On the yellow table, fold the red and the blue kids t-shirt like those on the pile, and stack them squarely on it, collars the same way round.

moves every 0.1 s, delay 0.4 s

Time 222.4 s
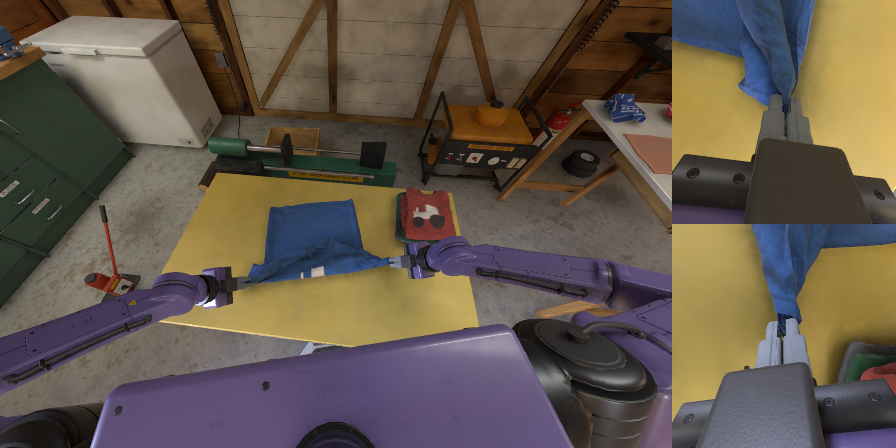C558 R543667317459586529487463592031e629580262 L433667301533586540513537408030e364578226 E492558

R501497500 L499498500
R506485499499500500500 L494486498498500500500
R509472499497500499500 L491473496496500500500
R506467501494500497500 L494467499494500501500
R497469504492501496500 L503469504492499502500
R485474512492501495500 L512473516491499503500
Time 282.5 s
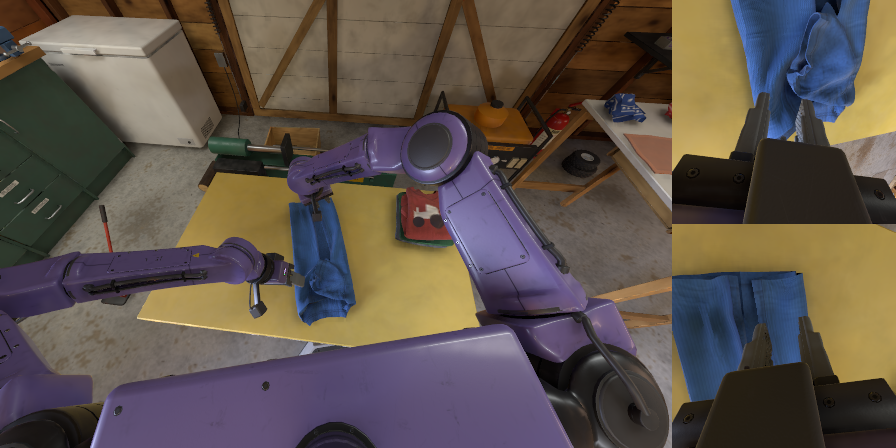C558 R488655367514593534591475532030e536555311 L471655298542590508590459483029e374578264 E492558

R527494471491482500508 L493496500504516507509
R524496470491482500500 L494497499503515507500
R520497470491482500507 L495498500504516507507
R515499470492482500500e531501497 L496499500504516506500
R510499470493482500506 L498499500504517506505
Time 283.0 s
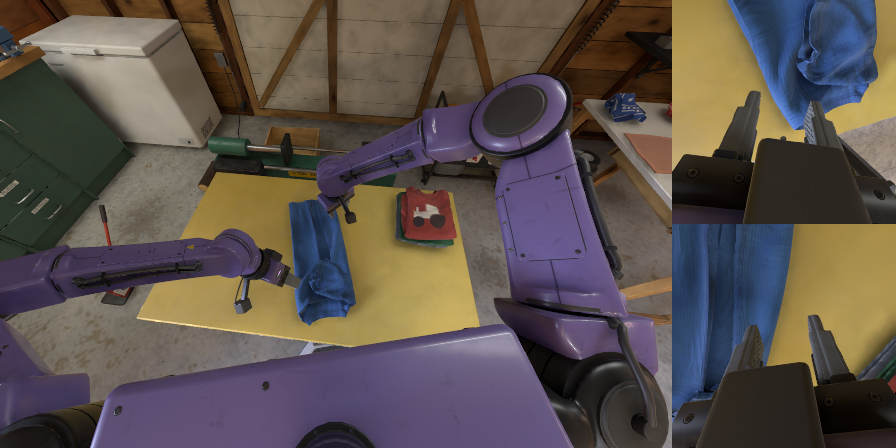C558 R503650353503597524576482562055e560544312 L467652297533594505586472457055e374574265 E492558

R506500470495482500500 L500500500503517505500
R504501470496481500505 L501500499503518505506
R503501469497481500500 L502500499503519505500e507501510
R503501468497481500505 L502500500503519505505
R502502467497481500500 L504501500502519504500
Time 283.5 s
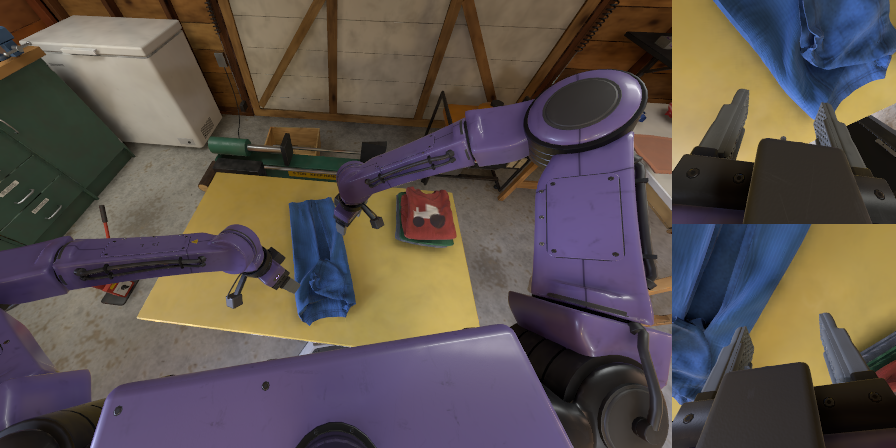C558 R509649341498599513557490581068e571544310 L465651297526597503575482436067e376572267 E492558

R501502467497480501506e512504499 L505501501502519504505
R500503466497480501500e510505500 L506501501503519505500
R499503466497481501505e507504500 L507501501503519505506
R497505464497481500500e501505502 L509502501503519504500
R495505463497481500506 L509502502503519504505
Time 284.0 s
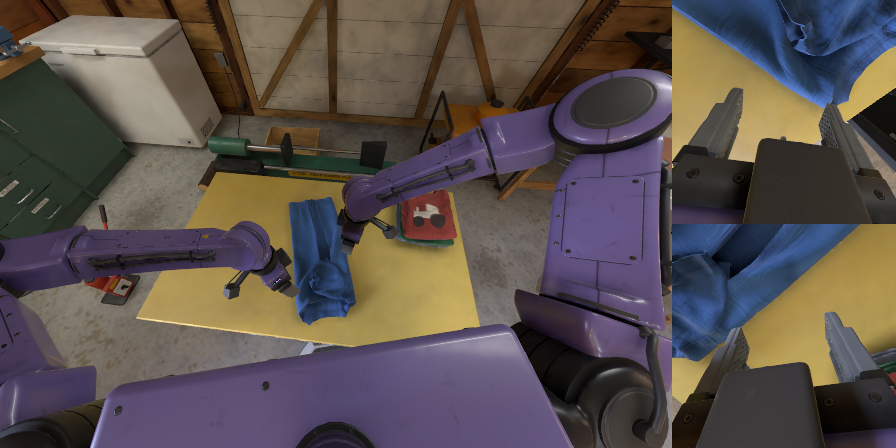C558 R510649327495600508530494595084e577543309 L466651297519598500554490416083e379571272 E492558

R493506462497480500500 L510502502503519504500
R493506466497482500500 L510502502503517504500
R495504478498489500500 L507501501502511503500
R498502491
hold
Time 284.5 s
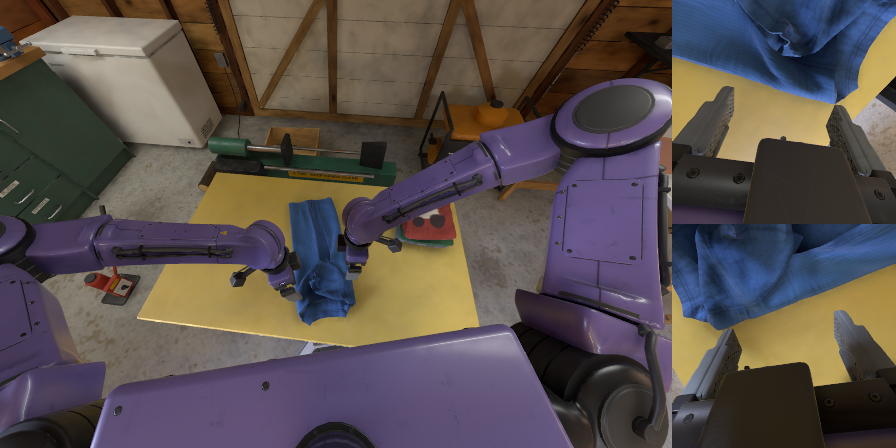C558 R509652311493600502500498600094e579545309 L470653298512599500526497404094e385571279 E492558

hold
hold
hold
hold
R501500500
hold
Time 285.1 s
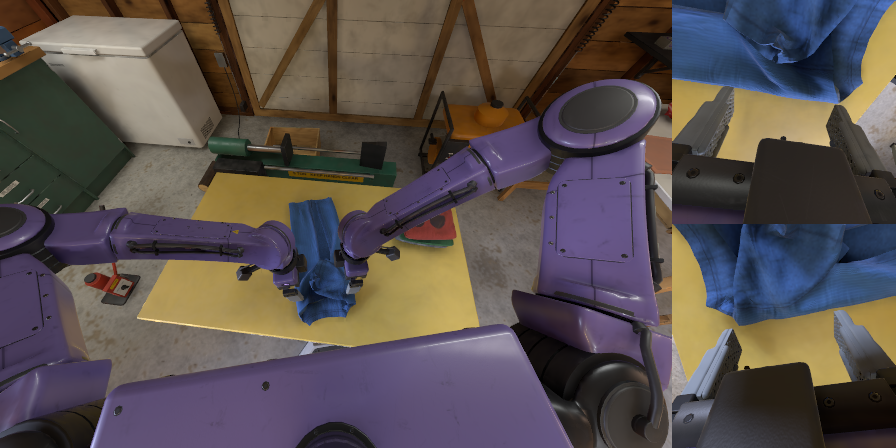C558 R507653303492600498487501599094e577546310 L472653298509600501514500401094e390570283 E492558

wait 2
R501517500e497513506 L502517500e502514502
R501533500 L503534500
R502540500 L503541500
R501534501 L502534501
R501526500 L501525500
R501518499 L500518499
R500507499 L500508499e499507499
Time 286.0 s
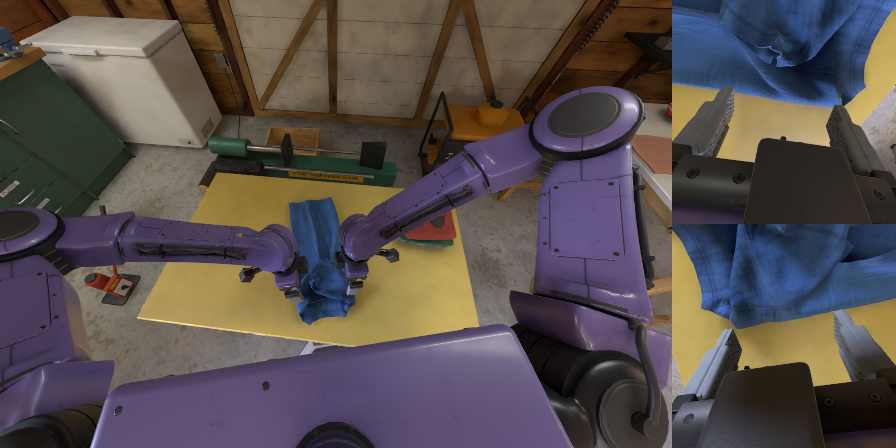C558 R508658304493600498487501599094e576550312 L473658298509600501514500401094e390574284 E492558

R500496501 L500496501e497501498
R499481503e509490495 L499481504e496491497
R499470507 L499470507e494484497
R497471516 L498470516
R496478527 L496478526
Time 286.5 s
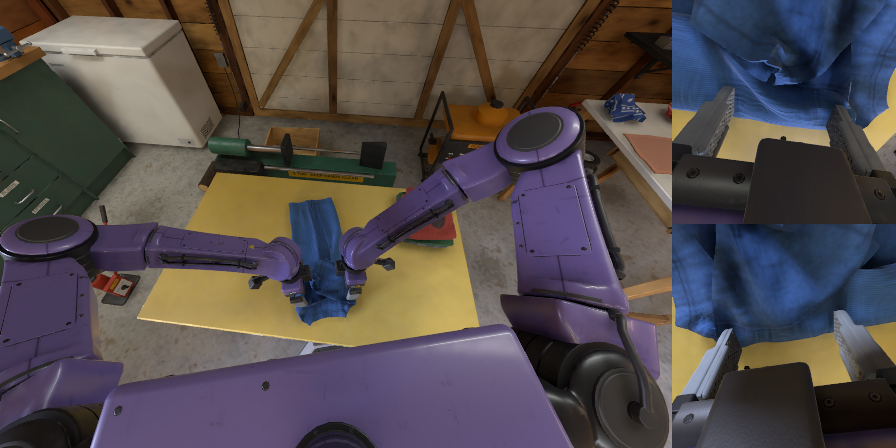C558 R508670303493600498487501599094e572557315 L473670298509600501514500401094e393580286 E492558

R493487543 L493487543
R491492555e502508502 L491491555e505497504
R490497561e498515505 L490496561e509503507
R490502560e493519507 L490501561e511507508
R489508559e486522509 L490509559e516510511
